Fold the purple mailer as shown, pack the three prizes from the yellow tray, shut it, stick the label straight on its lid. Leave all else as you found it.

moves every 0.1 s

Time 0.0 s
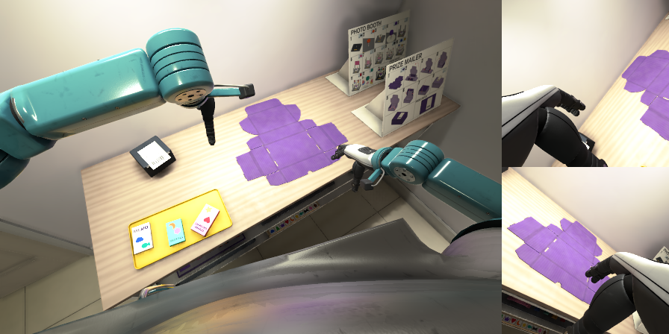C558 R570635334500600500472500596096t515488623i521606624m504606625e621575253 L473587339500600500528500404096t515512623i521394624m504394625e413549288 E484558

hold
hold
R499501502
R497503504500500501500
R495505507499499502500e495507505
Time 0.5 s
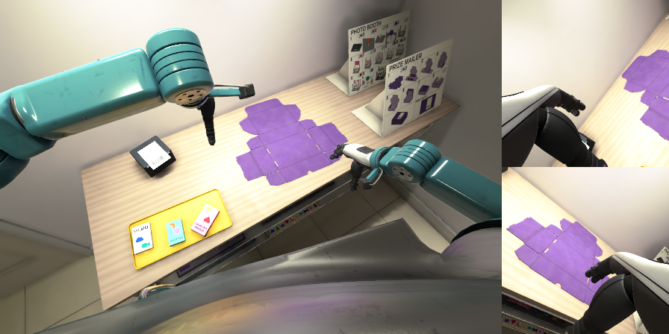C558 R569635335499600500472500596096t515488623i521606624m504606625e621576254 L473587339500600500528500404096t515512623i521394624m504394625e413549288 E484558

R493507509499499503500e493510508
R490509512499499504500e492511511
R486510515499498504500e490513514
R483509518499497505500e487514517
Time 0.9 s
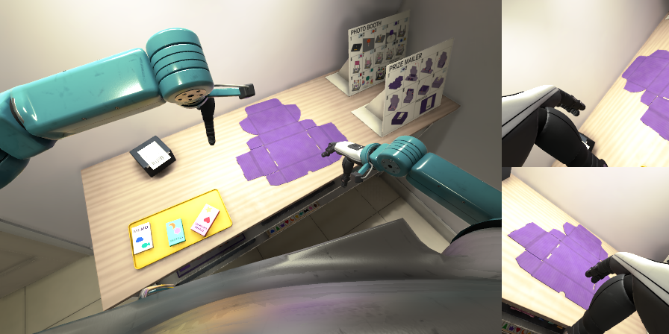C558 R564639340494600498470500595096t515488623i521606624m504606625e617580259 L473587339500600500528500404096t515512623i521394624m504394625e413549288 E484558

R479509521499497506500
R475508524499496506500
R471507527500495506500
R468504529501494506500
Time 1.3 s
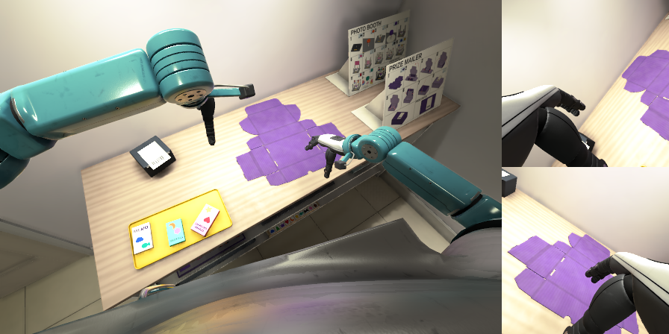C558 R552643351485599496463498593096t515488623i521606624m504606625e610587269 L473587339500600500528500404096t515512623i521394624m504394625e413549288 E484558

R465500531502493506500e479508533
R463496533502492505500e478503537
R462493534503491504500e476500538
R461489535504491503500e475497538
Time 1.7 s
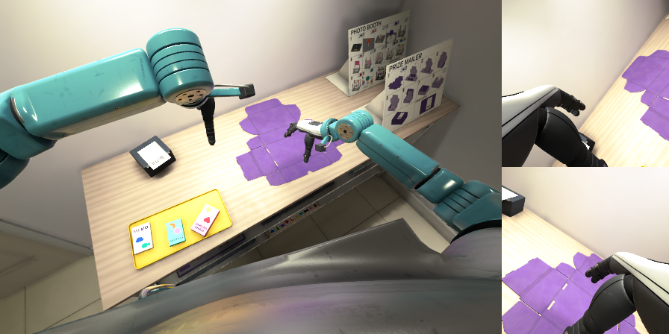C558 R536641365479598497452493588096t515488623i521606624m504606625e600589284 L473587339500600500528500404096t515512623i521394624m504394625e413549288 E484558

R462485535504491503500e475493538
R464480535505491502500e475489537
R467477535506492501500e477484536
R471475534507492499500e478482533
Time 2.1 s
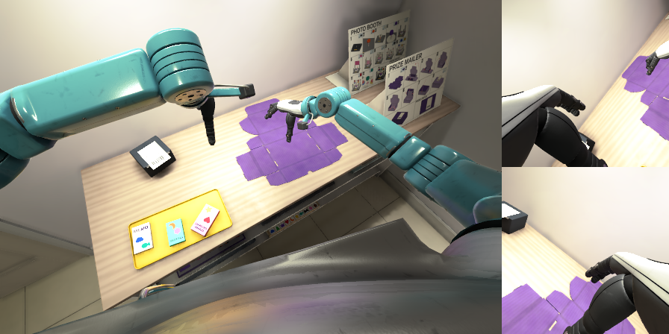C558 R523634378477597500443486581096t515488623i521606624m504606625e589584300 L473587339500600500528500404096t515512623i521394624m504394625e413549288 E484558

R474472532507493499500e479480530
R478471530507494498500e481478527
R482472528507495498500e482478523
R486473526507496498500e485479520
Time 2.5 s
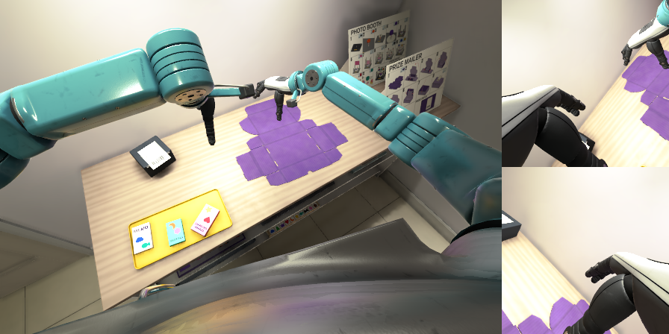C558 R512620393480598509434480573096t515488623i521606624m504606625e580575312 L473587339500600500528500404096t515512623i521394624m504394625e413549288 E484558

R488474522506497498500e487481516
R491478518506498498500e490483513
R494481514505498498500e492486510
R497486511e494490507
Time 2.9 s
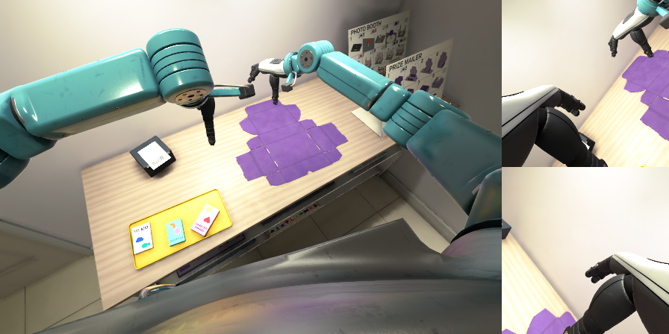C558 R509611401482597516431476569096t515488623i521606624m504606625e575568318 L473587339500600500528500404096t515512623i521394624m504394625e413549288 E484558

R498492506502499499500e496494504
R499497503
hold
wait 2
R500501500 L500501500
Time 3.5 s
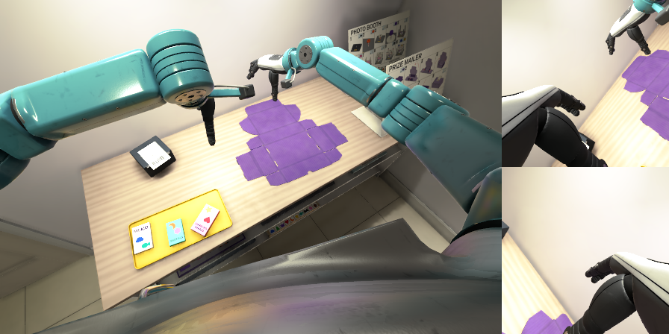C558 R509610402483597517431476568096t515488623i521606624m504606625e574566319 L473587339500600500528500404096t515512623i521394624m504394625e413549288 E484558

R500505500e499509499 L500505500e502514500
R500512500e498519499 L500511500e503528500
R500519500e499527499 L500518501e504536500
R500523501e499529499 L500523501e504539500
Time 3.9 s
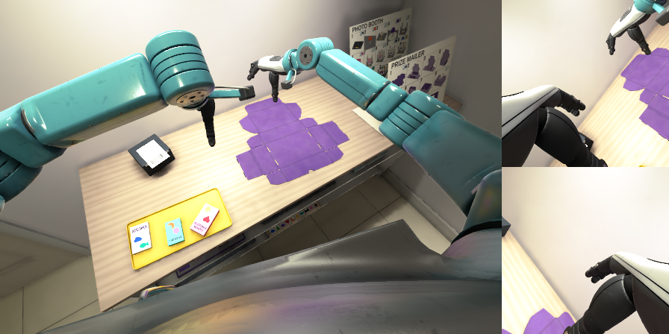C558 R509610401483597517431476568096t515488623i521606624m504606625e574569318 L474587338500600500528500404096t515512623i521394624m504394625e414554287 E484558

R500528500e498531499 L500528500e505541499
R500525500e499528500 L500525500e504537500
R500521500e500526501 L500521500e503532501
R500520500499500500500e500525501 L500520500e503530502
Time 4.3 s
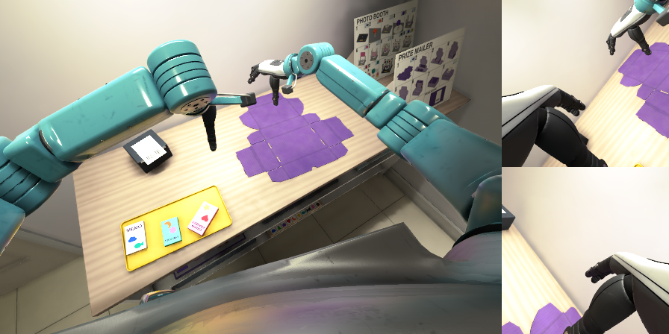C558 R509612399483597517431476568096t515488623i521606624m504606625e574573316 L474589337500600500528500404096t515512623i521394624m504394625e416563285 E484558

R500521500e501525501 L500521500e503530502
R500522500e501526501 L500522500e503531502
R500521500e502526501 L501521500e504531502
R500521500e502526501 L500521500499500500500e504530502
